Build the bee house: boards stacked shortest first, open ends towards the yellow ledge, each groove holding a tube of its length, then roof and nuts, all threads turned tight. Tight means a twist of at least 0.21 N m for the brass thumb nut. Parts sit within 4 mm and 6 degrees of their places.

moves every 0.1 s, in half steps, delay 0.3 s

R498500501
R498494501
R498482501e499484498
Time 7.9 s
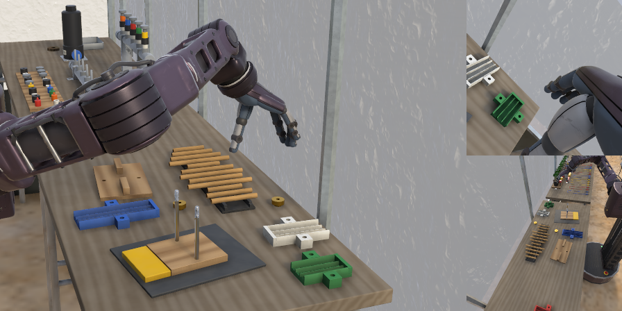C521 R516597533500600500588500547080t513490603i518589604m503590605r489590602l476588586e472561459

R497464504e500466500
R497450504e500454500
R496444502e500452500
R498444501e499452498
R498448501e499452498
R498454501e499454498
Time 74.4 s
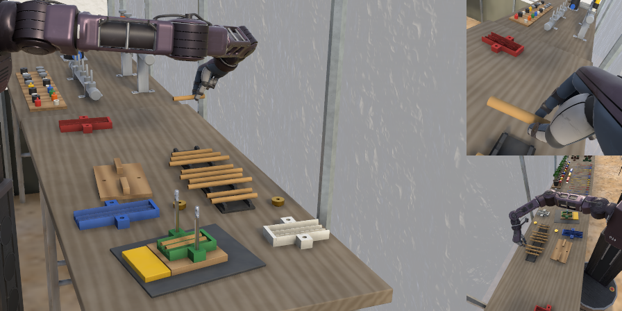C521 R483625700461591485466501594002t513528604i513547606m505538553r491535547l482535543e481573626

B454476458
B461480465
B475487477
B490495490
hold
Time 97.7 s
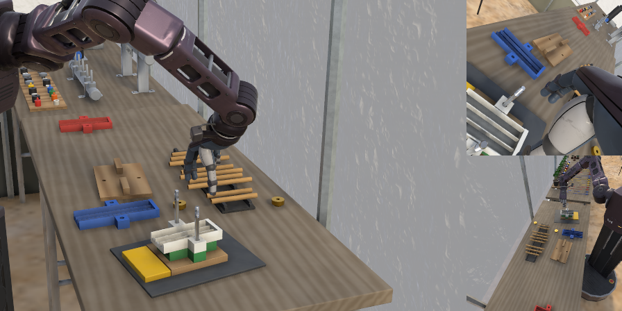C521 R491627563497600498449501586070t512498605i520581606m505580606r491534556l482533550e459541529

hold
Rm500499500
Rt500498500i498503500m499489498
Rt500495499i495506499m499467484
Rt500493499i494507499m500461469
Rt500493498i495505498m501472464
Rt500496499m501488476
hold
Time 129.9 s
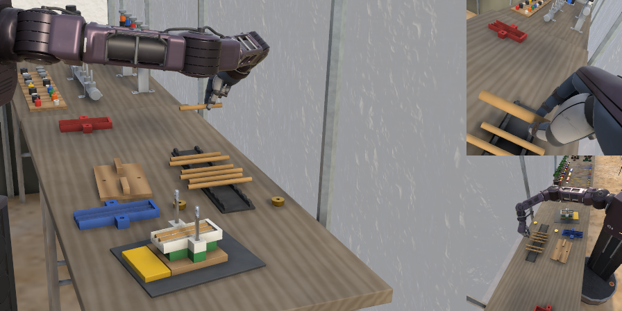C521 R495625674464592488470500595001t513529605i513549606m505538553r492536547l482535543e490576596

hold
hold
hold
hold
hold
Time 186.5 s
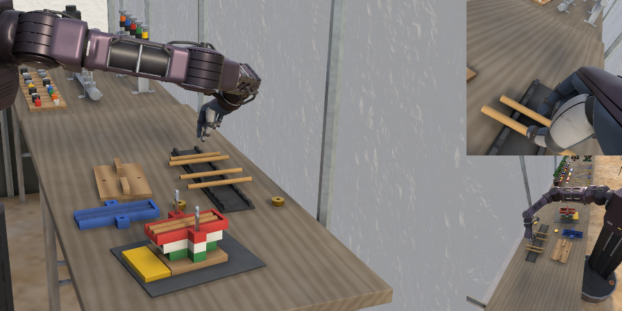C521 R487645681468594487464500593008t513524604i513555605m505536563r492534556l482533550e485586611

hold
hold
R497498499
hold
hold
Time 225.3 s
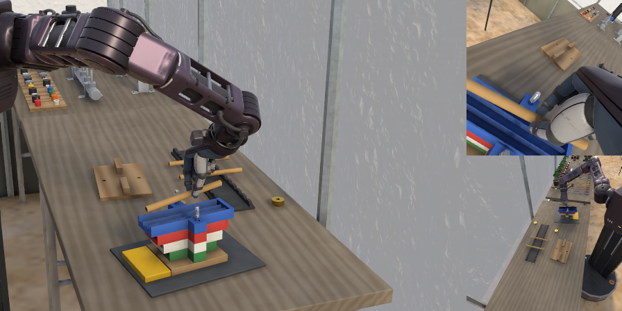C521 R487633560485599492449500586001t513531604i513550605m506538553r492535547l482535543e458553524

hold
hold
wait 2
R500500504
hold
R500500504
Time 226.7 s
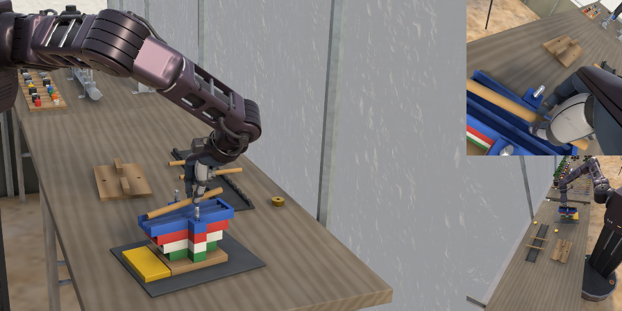C521 R487635561484598491449500586001t513531604i513550605m506538553r492535547l482535543e460555525

Rt500499500i500501500r500499500
Rt500497500i500503500r500499500
Rt500496500i500504500
hold
Rt500495500i500501500m500499503r500500501l500500501
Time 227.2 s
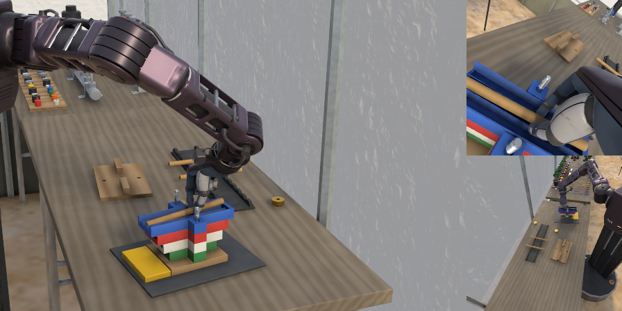C521 R488639561482598490451500587003t512529605i513551605m506538553r492535547l482535543e461557526

Rm500499506r500499505l500498505
Ri499501500m500498506l500499504
Rm500498504l500499502
Rm500500504r500500502l501499502
Rr500500503l501499503
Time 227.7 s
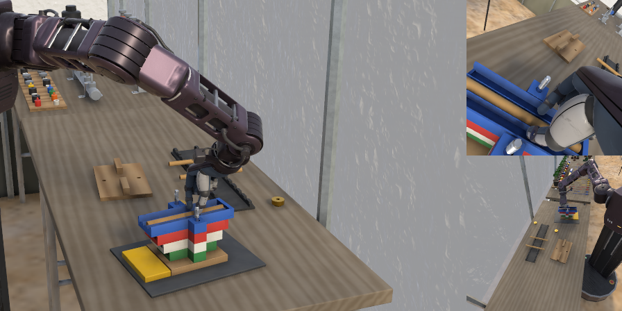C521 R488639561482598490451500587009t512524605i513554605m506537557r492534550l482534545e461557526

Rm499501503r500500502l500500501
Rr500500502l500500501
R499490503l500500501
R499472503
R499452512
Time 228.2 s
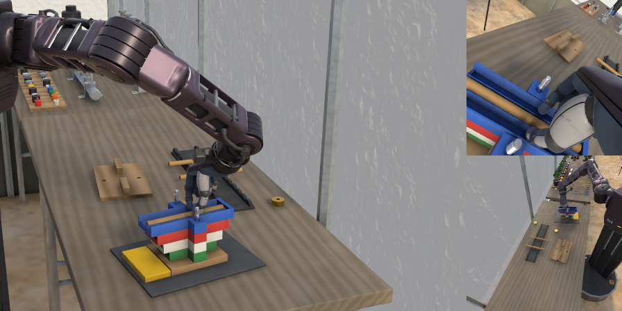C521 R488639561482598490451500587010t512523605i512556605m505536562r492534554l482533548e461557526

R501434526
R503440554499502503500t500504499i500498499
R507466585497504504500t501508498i501493498m500501498r500500499l500500499
R509490608497504504500t500502500i500499500m500501500r499500500l500500501
R511500618497504504500t501504499i501496500m500500499r500500499l500500499
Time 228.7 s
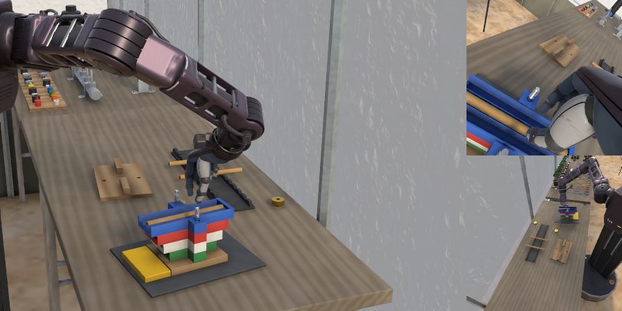C521 R488630564482598490451500587010t512523605i512556605m505536562r492534555l482533550e460552526

R511502618499506503500t500507498i501493498m500500497r500500497l501500498
R511504617499506503500t500496501i500502501m500500501r500500501l501500500
R510506615499506503500
R511510617500504504500i499506502m500500502r500500502
R511516617500506504500m500500501l500500501
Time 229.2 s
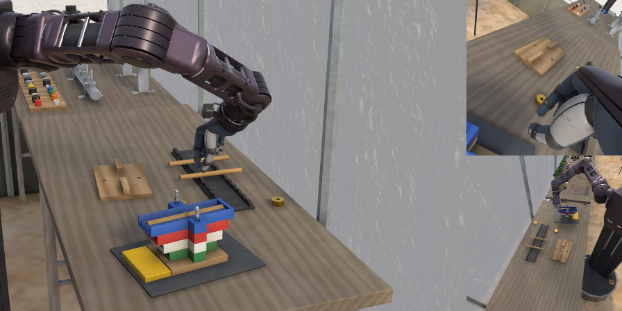C521 R491627589479597489454500589000t513531603i514548603m505536560r492534553l482533548e472554537

R510524615499506503500t500499500
R510528610498506501500
R509534608499504503500
R509536608499504503500
R509538608499506503500
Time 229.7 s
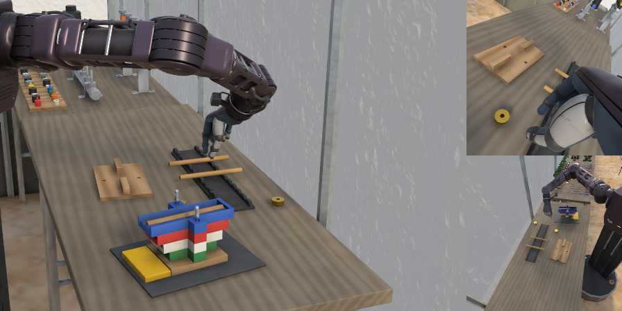C521 R494631617475596488458500591009t513524605i513554605m505536562r492534555l482532550e484563554

R509538608499506503500
R509540608499506503500
R509544600
R508552587500504500500
R505554562
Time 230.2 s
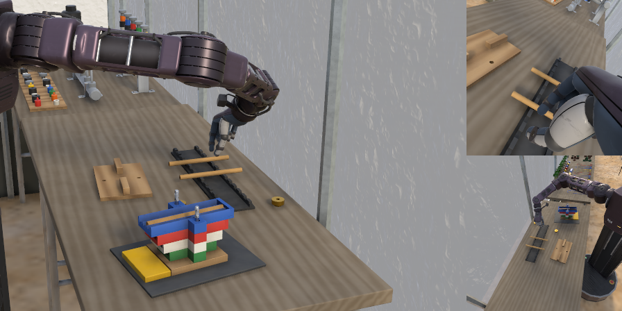C521 R496640643471595488462500592009t513524604i513555605m505536562r492534555l482532550e490575578

R502550532500502500500
R500536509
hold
hold
hold
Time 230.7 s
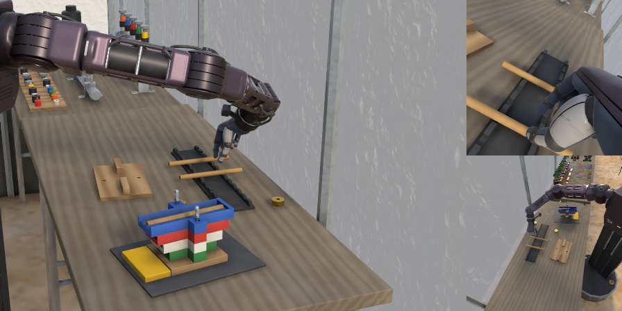C521 R498653659469594488464500593009t513524604i513555605m505536562r492534555l482532550e488585594

hold
hold
hold
R496498497
hold
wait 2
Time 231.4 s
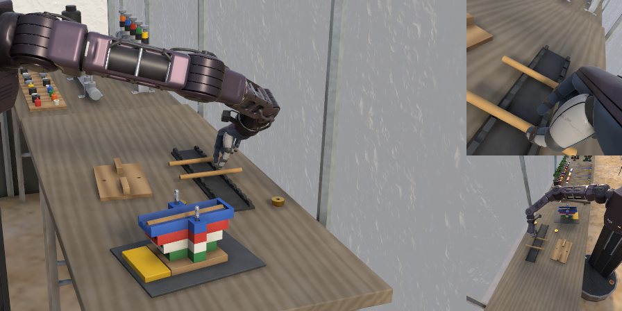C521 R498654659470595488464500593009t513524604i513555605m505536562r492534555l482532550e488585594

R497510499
R497524499
R497532499
R497530499
R497518499
hold
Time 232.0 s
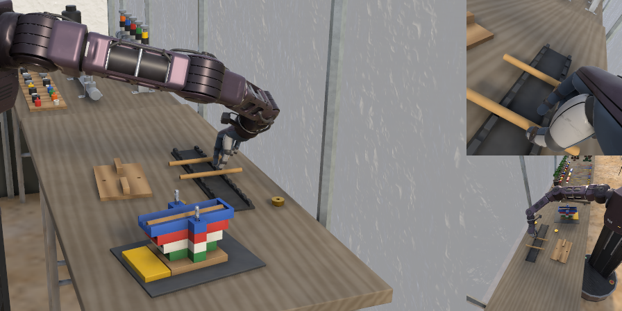C521 R498657659469595488464500593009t513524604i513555605m505536562r492534555l482532550e488587595

hold
Rt500505500i500495500
hold
Rt500505500i501494500
Rt500505500i501494500
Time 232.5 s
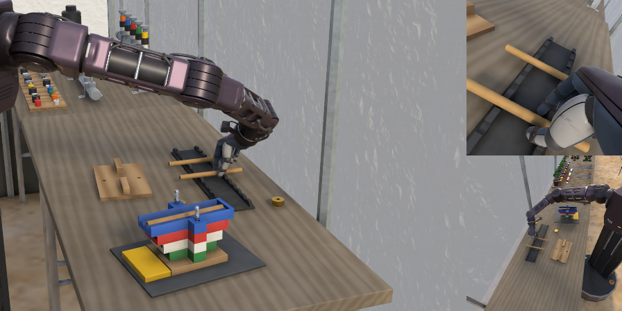C521 R498660659470595488464500593008t513525605i513554606m505536562r492534555l482532550e487588596

Rt500502499i501497499
Rt500506498i501493497m500500499r500500499l500500499
Rt501510496i502489495m500500497r500500497l500500498
Rt501513496i501489496l501500498
Rm500500497l501500498
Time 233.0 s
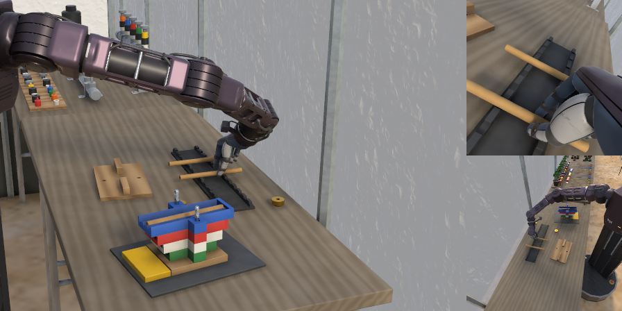C521 R498660659470595488464500593002t513528605i514549606m505536562r492534555l482532550e487588596

Rm500500497r500500498l501501498
Rt501511496i502489496r500500498
Ri502488496m500500497r500500498l500500498
R498494501
R498480501m500500498r500500498l500500498
R498462496i502489496m500500498r500500498
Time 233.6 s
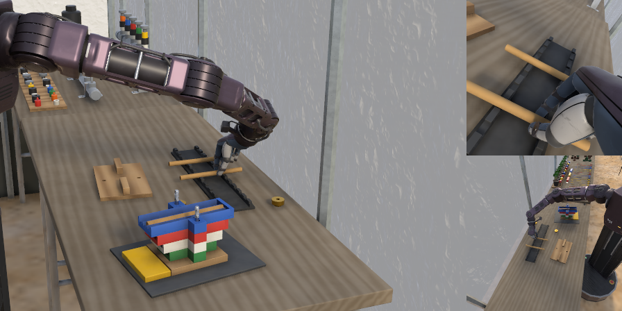C521 R498660659470595488464500593001t513529604i513549605m505537557r492534551l483533546e487588596

R496438482
R495422465501498497500
R489422439501496497500t502512496m500501498r500501499l500501499
R484434415501494497500
R484444401501494497500
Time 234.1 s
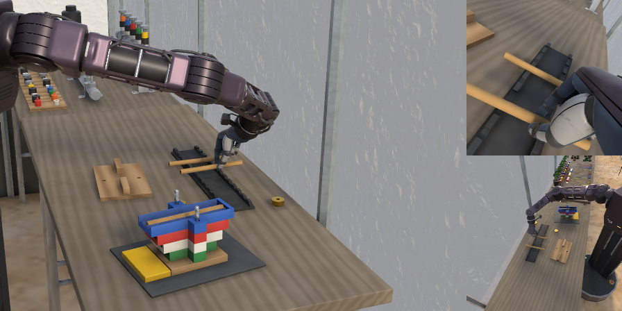C521 R498652657470595488464500593001t513529604i514548605m505537554r492534549l482533544e489582589

R483446398503494496500
R483448398503494496500r499501499l500501499
R483450398503494496500e474446408
R485454397500494496500e467456412
R484458395500494496500e459456413
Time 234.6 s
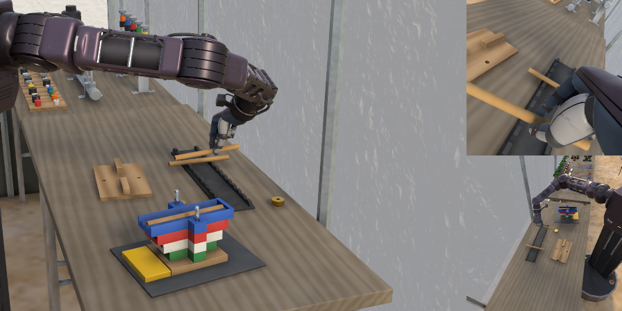C521 R495637636474596489460500592001t513529604i514548605m505538553r492535548l482534543e488567565

R483466393501494497500e455460418
R482472391503494496500e452460425
R484480390503494496500e446464428
R483486389500494496500e444470433
R483492389501494497500e442478437
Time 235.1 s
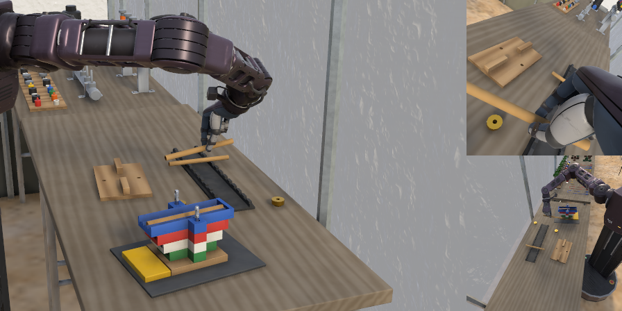C521 R491627610478597489456500590001t513529604i514548605m505538553r491535547l482535543e478557544

R483498389501494497500
R483500389503494496500
R483502393500494496500
R485518407500494496500
R488536428
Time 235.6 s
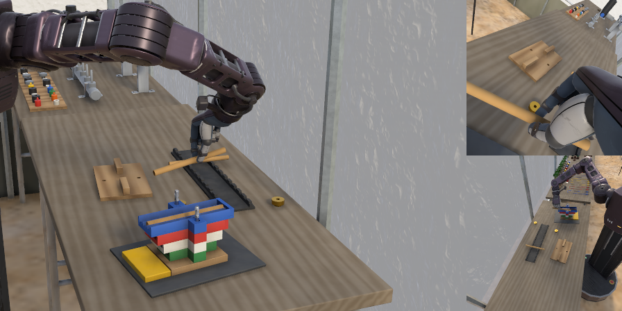C521 R487624583482598491452499588001t513529604i514548605m505538553r491535547l482535543e463551528

R494544459
R498538486500498500500
R500524500
hold
hold
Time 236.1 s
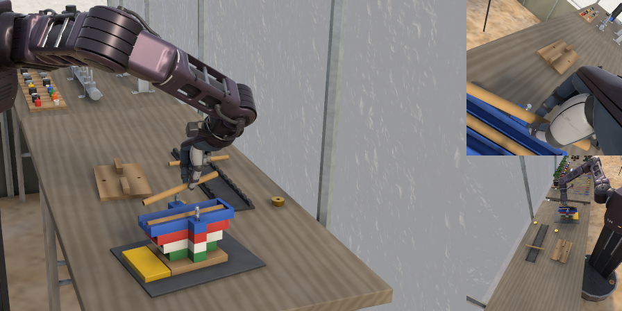C521 R485631564485598491449499586001t513529604i514548605m505538553r491535547l482535543e457554523

hold
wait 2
R498500505
R499500507
hold
R499500503
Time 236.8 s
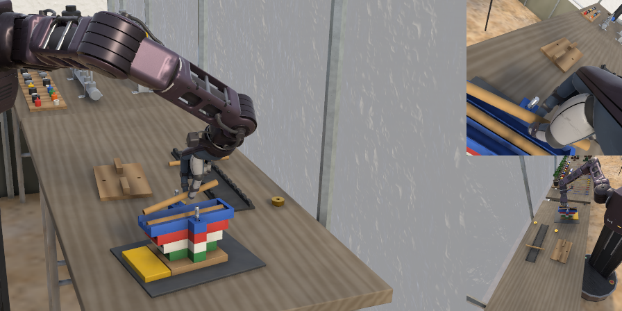C521 R485633564485598491448499586001t513529604i514548605m505538553r491535547l482535543e458555523

hold
hold
R499508503497502504500t503511497r500501500
R499518503495506504500
R500526504
R499526503499502503500t501509497i501492497
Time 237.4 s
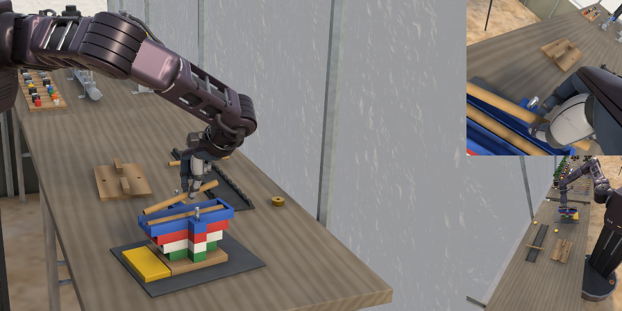C521 R485633565485598491449499586001t513529604i514548605m505538553r491535547l482535543e458555523

R497516504t500503499i500497499
R497506504t499499500i500501500
Rt500497500i500503500
Rt500495500i500505500
Rt499494500i499506500m500499504r500498503l500499503
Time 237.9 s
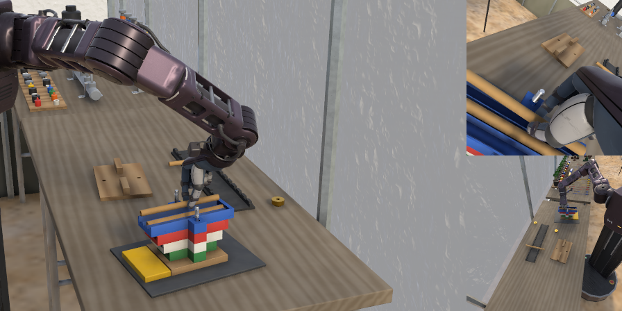C521 R485638565482598490451499587002t514528604i513549605m505538553r491536547l482535543e460557525

Rt499497500m500499503r500499503
Rm500499506r500499504l500498505
Rm500500504l500499502
Ri500499500m500500503
Ri500499500m500500502r500500502l501500501
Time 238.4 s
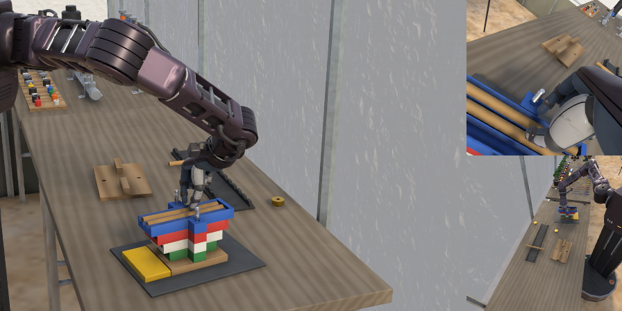C521 R485638565482598490451499587011t513523605i513556606m505537556r491535550l482534545e460557525

Rm500500502
hold
Rm500500502r500500502l500500501
R499494503m500500502l500500501
R499482503l500500501
R498468501r500499501l500500501
R498454501l500500501
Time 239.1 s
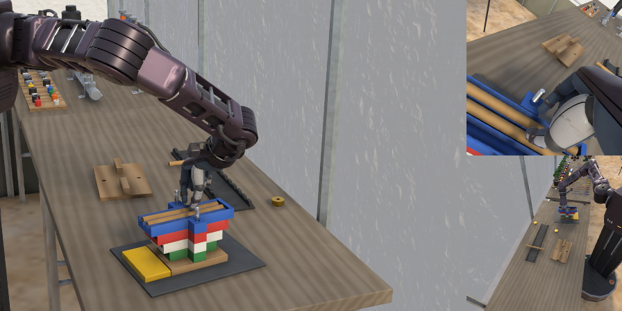C521 R485638565482598490451499587011t513523605i513556606m505536562r492535554l482533549e460557525

R497452504e491470500
R499458503e494476501
R499474503
R499488503
hold
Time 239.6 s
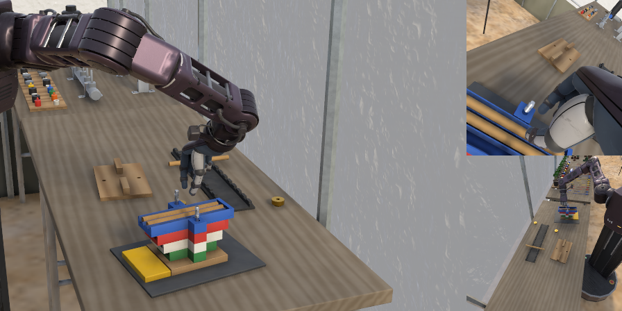C521 R485629565482598490450500587011t513523605i513556606m505536562r492534555l482533550e458552524

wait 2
Rt503502500i500502500m500500501
Rt522511498i500516500m499500512r500500504l501500501
Rt539527488i500543493m497525538r499508529l500500514
Rt539542474i504553482m496569537r495543545l493519534
Rt519549464i508543479m498585513r494579527l484554531
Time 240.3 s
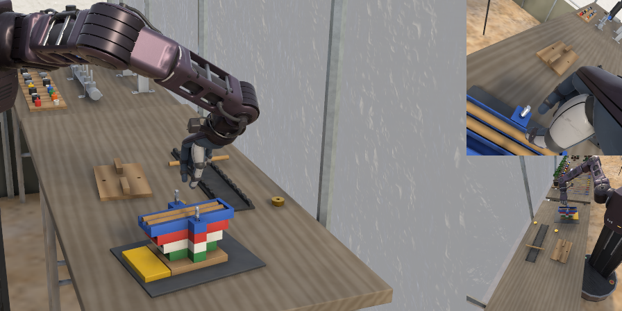C521 R485627565482598490451499587010t515524605i513557606m505536563r492534555l482533550e457551524

Rt496542467i508525482m501565489r495575502l484568507
Rt492523480i506510491r498545485l489551488
Rt494507495i502501500m501507495r500514490l497521487
Rt499494506i496481515m500484509r500496502
Rt494482511i492454524m500444513r502462514l501486509
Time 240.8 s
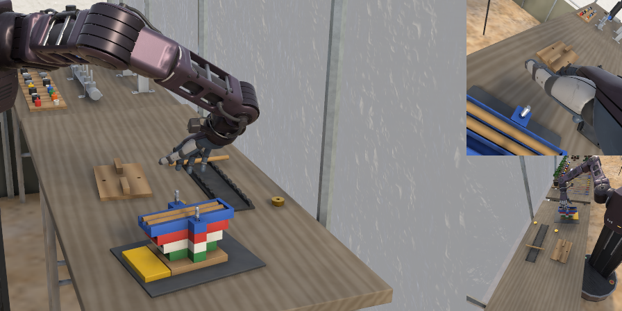C521 R485627565482598490451499587024t555582565i520617585m503620594r486610593l466590582e457551524

Rt484471510i493437519m501419485r504427497l509450510
Rt474464501i498442506m502434464r506429466l515434485
Rt476470494i501466499m502468463r505457459l513450469
Rt483479494i501487498m501493482r502488473l509481468
Rt493491497m500498494
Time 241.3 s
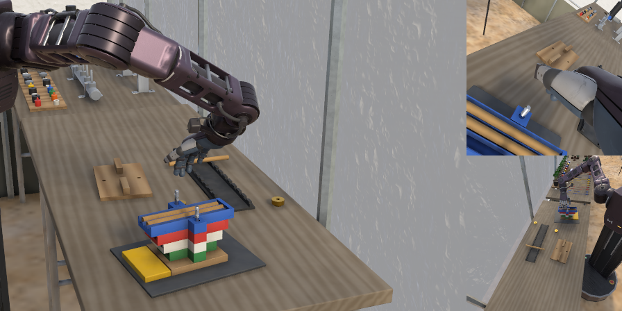C521 R485627565482598490451499587000t540564575i513567608m504552594r487558596l471567587e457551524

Rt496496499m500500496r500500495l501500494
R499492503t498498499i500495499
R499482503r500501497
R499466503t499499499m500500499
R497454504r500500499
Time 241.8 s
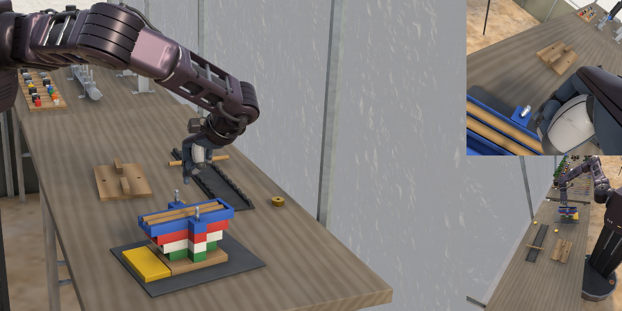C521 R485627565482598490451499587000t519538569i514544606m505536564r492533558l481533551e457551524

R497452504
R496460502e493474503
R499474503e499476507
hold
R499496503
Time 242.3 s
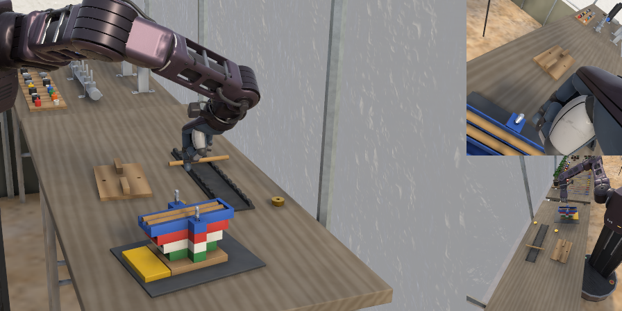C521 R485618565482598490451500587000t518537568i514540605m505536563r492534556l482532550e454546523

hold
hold
hold
R501502502497502499500
R507510497491506495500
R516520486482510491500
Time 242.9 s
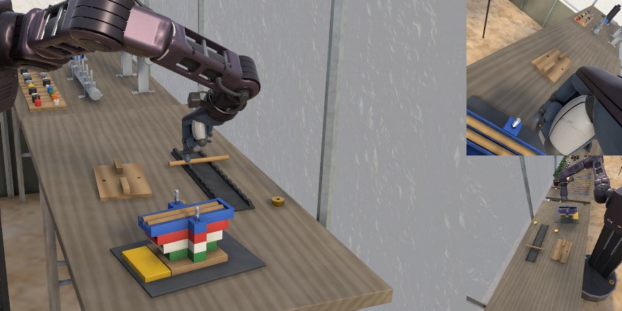C521 R485616565482598490451499587000t518537568i514540605m505536563r492534556l482532550e454544524

R525528477473516484500
R533534467465520477500
R543540455459522469500
R552538447455522461500e516464530
R562534440456522454500e520460537
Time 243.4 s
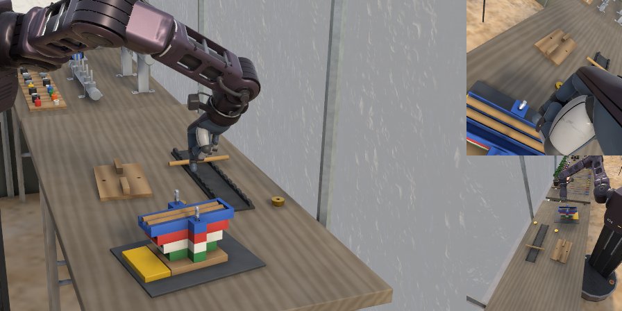C521 R490621560489596476460518590000t518537568i514540605m505536563r492534556l482532550e455541526

R569526439460518448500e520456543
R571516440465510444500
R567506446473500442500
R552502456482488447500
R528502465492476455500
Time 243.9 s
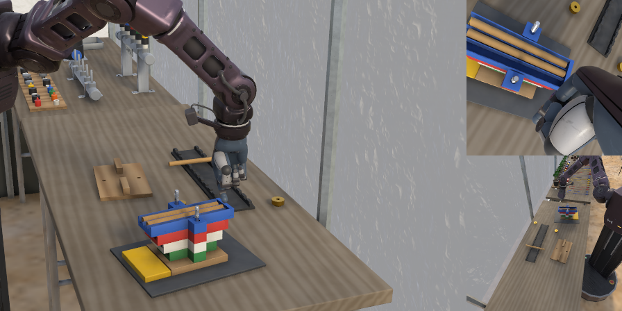C521 R506629544517581444490558581000t518537568i514540605m505536563r492534556l482532550e460532534

R501500478502466466500e513468542
R475498494512460479500e511470543
R450496510520458491500e511472541
R423496525529460504500e508478536
R402490531533462518500e509480538
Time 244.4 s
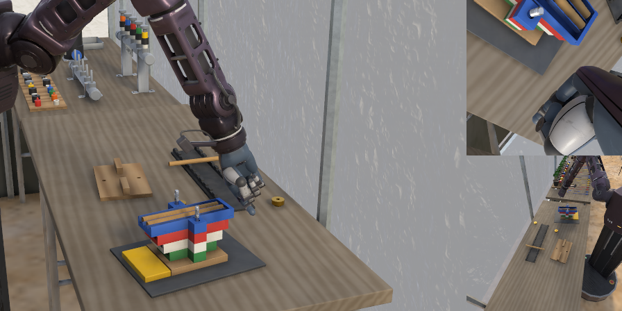C521 R513628536553567448495563577000t518537568i514540605m505536563r492534556l482532550e463524545

R383484533535468528500e509482538
R375476535538472533500e510484535
R377470534538480538500
R386464529534486539500
R396462529529490537500
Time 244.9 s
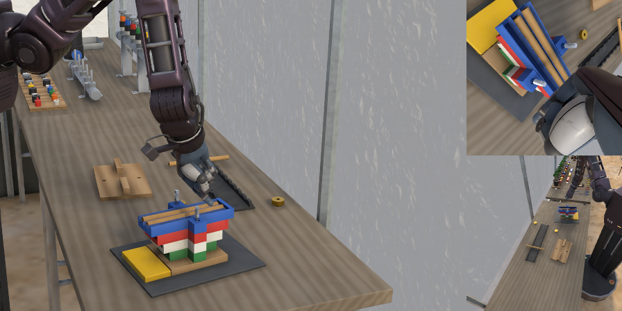C521 R489626544553584485464537586000t518537568i514540605m505536563r492534556l482532550e464518553

R412462524524494533500
R432466521519496526500
R456476514513498518500
R477486508507498510500
R491496504
